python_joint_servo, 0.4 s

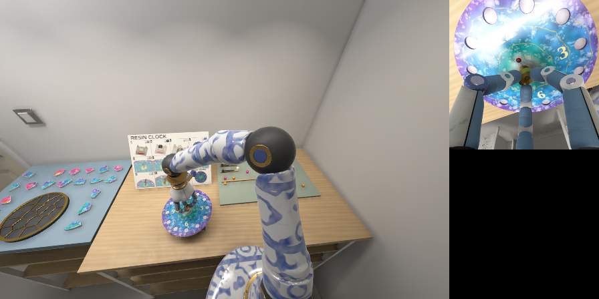R joints -2 29 48 108 -26 54 -151, 388 274 102, 0 0 -100, -85 -53 0, 15, tips 0 -13 144, 15 9 146, -13 11 145. Torso joints 530. Base. Camera 24 142 705, 77 -8 -64, -10 -99 0
arm.servo_j([-0.026, 0.500, 0.843, 1.894, -0.450, 0.949, -2.627])
arm.gripper.move(0.015)
arm.move_thumb(0.000, -0.013, 0.144)
arm.move_index(0.015, 0.009, 0.146)
arm.move_middle(-0.013, 0.011, 0.145)
torso.move(0.530)
base.move(0.000, 0.000, 0.000)

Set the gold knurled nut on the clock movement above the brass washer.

arm.servo_j([-0.035, 0.506, 0.836, 1.898, -0.461, 0.938, -2.616])
arm.gripper.move(0.000)
arm.move_thumb(0.000, -0.002, 0.138)
arm.move_index(-0.003, -0.001, 0.134)
arm.move_middle(0.003, -0.002, 0.135)
